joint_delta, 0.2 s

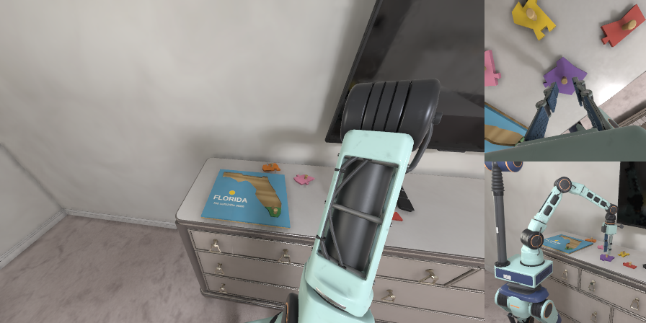R joints 30 29 -22 93 12 61 -7, 387 -368 62, -1 1 -100, -74 -67 0, 36. Torso joints 347. Base. Camera 7 122 563, 81 -13 -57, -15 -99 0

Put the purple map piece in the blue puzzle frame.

R499499499504499494501500 B500500500
